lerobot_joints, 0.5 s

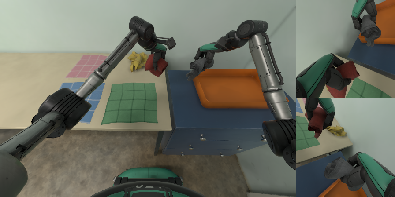R joints 49 34 -16 90 52 -86 -12, 600 -261 949, -1 0 -100, 87 49 -1, 15, tips 15 32 125, 21 62 126, 4 61 125, -13 57 122, -28 57 109. L joints 64 6 -44 79 37 -81 11, 599 -50 950, 0 0 -100, -82 58 0, 13, tips 14 -28 125, 21 -57 126, 4 -56 126, -13 -52 123, -28 -52 109. Torso joints 241. Base. Head 0 45. Camera 136 0 1285, 61 0 -79, 0 -100 0
{"right_j1.pos": 48.7, "right_j2.pos": 34.5, "right_j3.pos": -15.6, "right_j4.pos": 89.7, "right_j5.pos": 52.1, "right_j6.pos": -85.5, "right_j7.pos": -12.5, "right_grip.pos": 15, "right_thumb_x.pos": 14.9, "right_thumb_y.pos": 31.8, "right_thumb_z.pos": 124.7, "right_index_x.pos": 20.9, "right_index_y.pos": 61.9, "right_index_z.pos": 125.5, "right_middle_x.pos": 3.8, "right_middle_y.pos": 61.5, "right_middle_z.pos": 125.0, "right_ring_x.pos": -12.9, "right_ring_y.pos": 57.3, "right_ring_z.pos": 121.9, "right_little_x.pos": -27.9, "right_little_y.pos": 57.2, "right_little_z.pos": 109.3, "left_j1.pos": 64.3, "left_j2.pos": 6.1, "left_j3.pos": -44.2, "left_j4.pos": 79.4, "left_j5.pos": 36.7, "left_j6.pos": -80.8, "left_j7.pos": 11.4, "left_grip.pos": 14, "left_thumb_x.pos": 14.0, "left_thumb_y.pos": -27.8, "left_thumb_z.pos": 124.8, "left_index_x.pos": 20.8, "left_index_y.pos": -56.5, "left_index_z.pos": 126.3, "left_middle_x.pos": 4.4, "left_middle_y.pos": -56.1, "left_middle_z.pos": 125.6, "left_ring_x.pos": -12.6, "left_ring_y.pos": -51.8, "left_ring_z.pos": 122.8, "left_little_x.pos": -28.0, "left_little_y.pos": -51.6, "left_little_z.pos": 109.4, "t1.pos": 240.6, "forward.pos": 0.0, "left.pos": 0.0, "turn_left.pos": 0.0, "pan.pos": 0.1, "tilt.pos": 45.0}

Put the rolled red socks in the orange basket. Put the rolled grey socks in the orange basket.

{"right_j1.pos": 48.7, "right_j2.pos": 34.5, "right_j3.pos": -15.6, "right_j4.pos": 89.8, "right_j5.pos": 52.0, "right_j6.pos": -85.6, "right_j7.pos": -12.4, "right_grip.pos": 0, "right_thumb_x.pos": 16.6, "right_thumb_y.pos": 43.6, "right_thumb_z.pos": 121.5, "right_index_x.pos": 20.8, "right_index_y.pos": 54.8, "right_index_z.pos": 123.2, "right_middle_x.pos": 4.3, "right_middle_y.pos": 58.2, "right_middle_z.pos": 123.6, "right_ring_x.pos": -12.4, "right_ring_y.pos": 55.8, "right_ring_z.pos": 121.3, "right_little_x.pos": -27.8, "right_little_y.pos": 57.1, "right_little_z.pos": 109.3, "left_j1.pos": 64.3, "left_j2.pos": 6.1, "left_j3.pos": -44.2, "left_j4.pos": 79.5, "left_j5.pos": 36.7, "left_j6.pos": -80.8, "left_j7.pos": 11.5, "left_grip.pos": 0, "left_thumb_x.pos": 16.2, "left_thumb_y.pos": -40.2, "left_thumb_z.pos": 121.9, "left_index_x.pos": 20.3, "left_index_y.pos": -49.4, "left_index_z.pos": 124.0, "left_middle_x.pos": 4.5, "left_middle_y.pos": -53.5, "left_middle_z.pos": 123.6, "left_ring_x.pos": -12.1, "left_ring_y.pos": -49.4, "left_ring_z.pos": 121.9, "left_little_x.pos": -27.8, "left_little_y.pos": -51.5, "left_little_z.pos": 109.4, "t1.pos": 240.6, "forward.pos": 0.0, "left.pos": -24.2, "turn_left.pos": 0.0, "pan.pos": 0.1, "tilt.pos": 45.0}
